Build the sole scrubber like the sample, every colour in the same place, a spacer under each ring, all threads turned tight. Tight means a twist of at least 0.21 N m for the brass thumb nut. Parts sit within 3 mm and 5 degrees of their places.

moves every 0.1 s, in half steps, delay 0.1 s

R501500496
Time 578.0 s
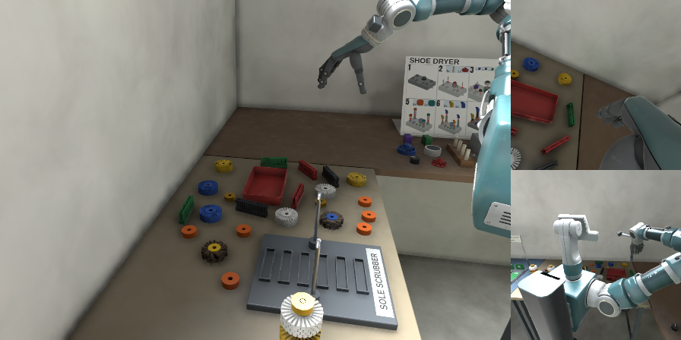C527 R559563497500600499414500551096t515488623i521606624m504606625r487607622l472604602e662508500

B497501505
B488504517
R501500496 B476507534
B465510550
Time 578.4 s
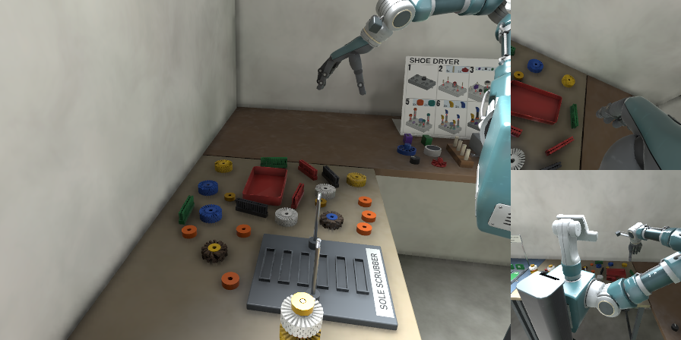C527 R558563493500600499412501548096t515488623i521606624m504606625r487607622l472604602e662508499

B456511561
B451512568
B450512571
B452512569
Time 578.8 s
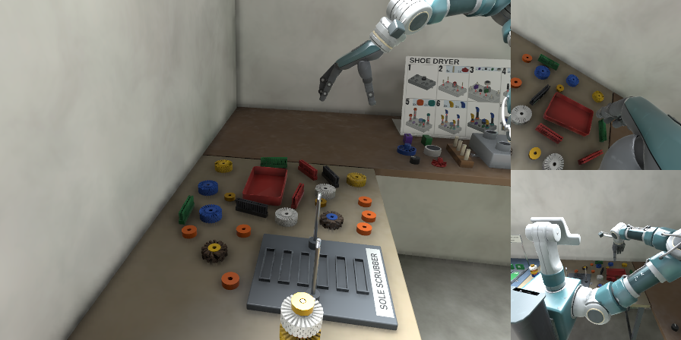C527 R556562459500600499404500529096t515488623i521606624m504606625r487607622l472604602e656508487

B457511561
B466509549
B476506535
B488503518
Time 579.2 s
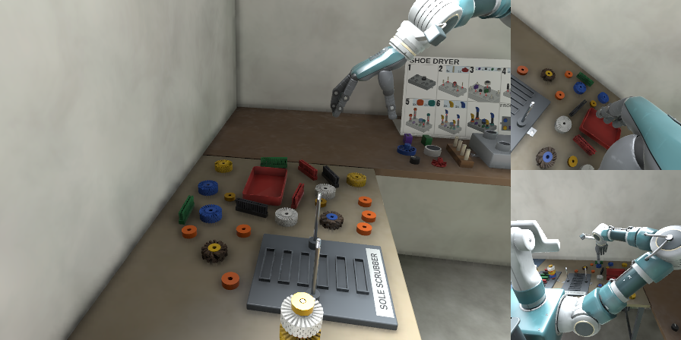C527 R560562436500600500401500514096t515488623i521606624m504606625r487607622l472604602e654508478

hold
hold
hold
hold
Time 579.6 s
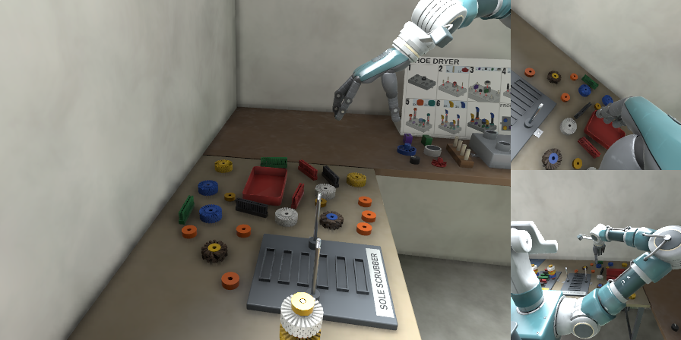C527 R559563435500600499401501513096t515488623i521606624m504606625r487607622l472604602e653508478

hold
hold
hold
hold
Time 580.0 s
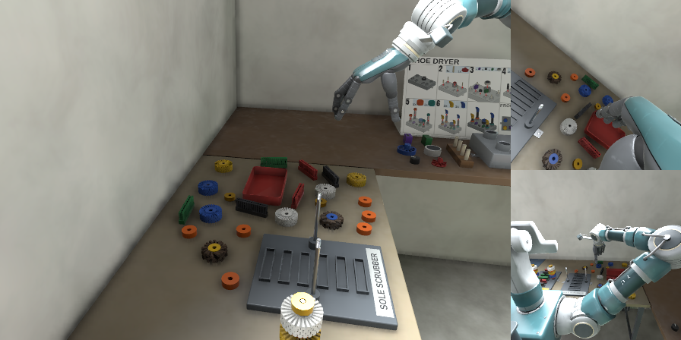C527 R559563435500600499401500513096t515488623i521606624m504606625r487607622l472604602e653508478

R502500500
R503496507500502502500
R503490519502504502500
R505486529502504502500e521504506
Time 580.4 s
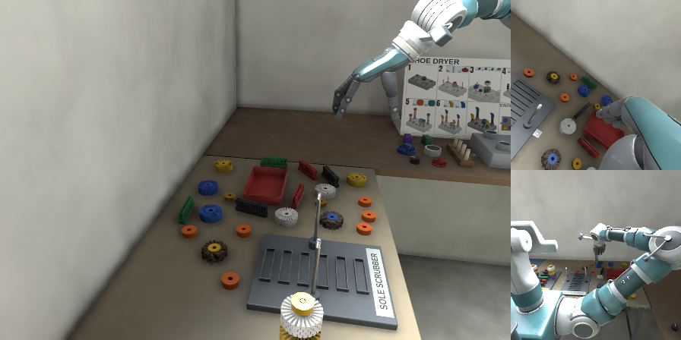C527 R559562436500600499401500514096t515488623i521606624m504606625r487607622l472604602e654508478

R505482538501506504500e527506507
R508478546501508506500e535512510
R512476557501510506500e538516513
R517474566501510506500e542520514
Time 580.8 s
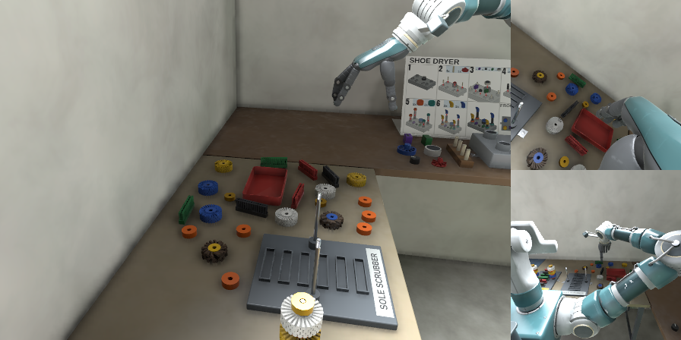C527 R560558446496600500402496519096t515488623i521606624m504606625r487607622l472604602e659510480

R520472573501510506500e544524516
R523474577499510506500e546530516
R526476582499512506500e547534519
R532482583497510506500e547540519
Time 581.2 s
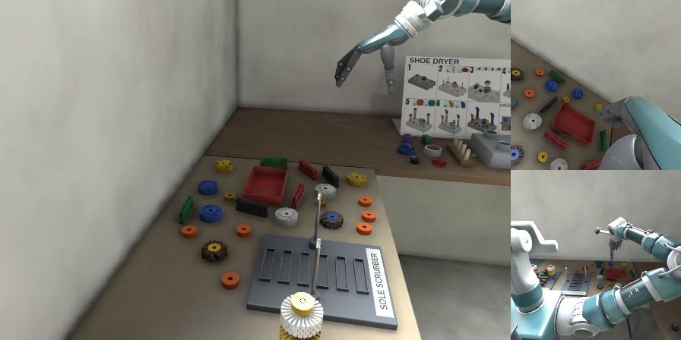C527 R564552462492600500404492526096t515488623i521606624m504606625r487607622l472604602e669515483

R535486586497510506500e545546520
R537492586495508505500e543550520
R536500582495506503500e537554521
R537508578493504503500e531560522
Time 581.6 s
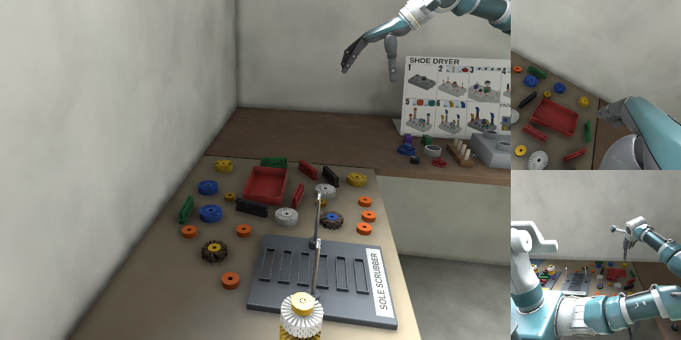C527 R571549481487599497406489533096t515488623i521606624m504606625r487607622l472604602e678524487

R534516573493502503500
R529524566492500501500
R524530559492498501500e509564520
R517534550492494501500e498568522
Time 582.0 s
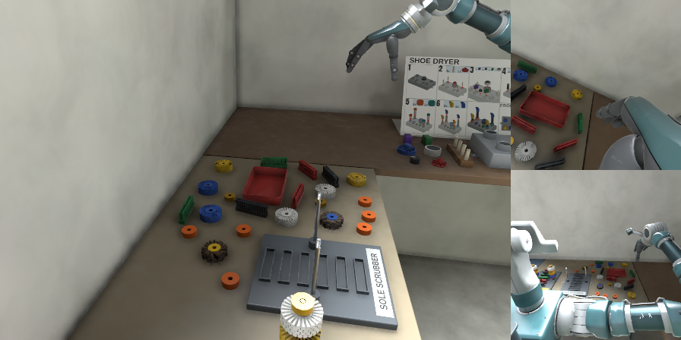C527 R578553496486599491407490535096t515488623i521606624m504606625r487607622l472604602e684537492

R509538540494490499500e490566521
R500540533494486499500e480560519
R494540523496484499500e474556518
R487536516496482497500e469552517
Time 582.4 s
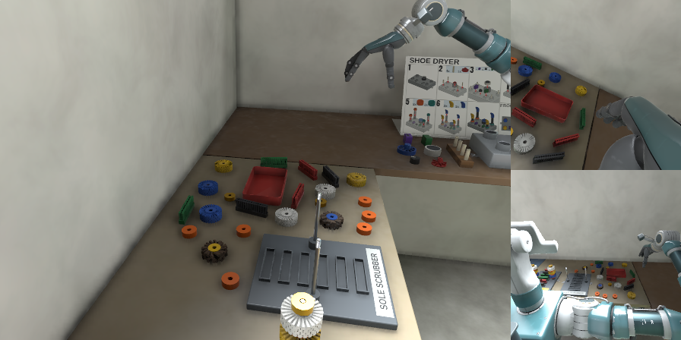C527 R579561504487598484404491527096t515488623i521606624m504606625r487607622l472604602e683551496

R481532507498480498500e461542515
R476528500500480498500e457534515
R472522495502478498500e455526512
R471516493505478497500e456518508
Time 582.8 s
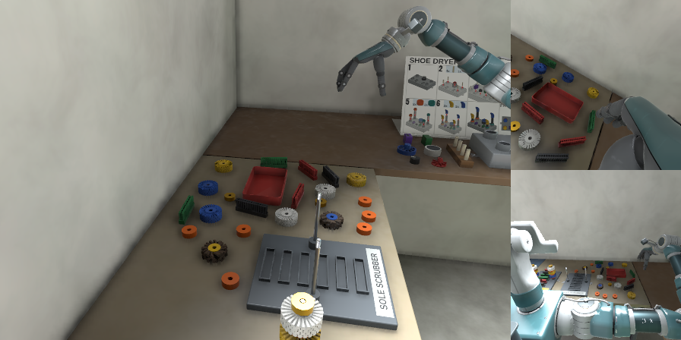C527 R574567506491598481401493511096t515488623i521606624m504606625r487607622l472604602e673562500

R469514490507478497500e454512508
R470506488509478497500e452510506
R472500487508478499500e455504504
R474496485510480500500e457500500
